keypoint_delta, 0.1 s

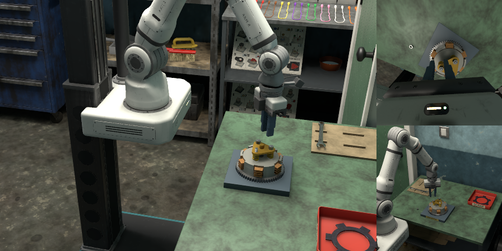R 241 756 1326, 0 100 0, 38 0 -93, 22. Base. Camera 890, 0 49 87, 100 -1 0

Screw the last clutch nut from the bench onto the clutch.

R493500543482500488518501516 B500500500
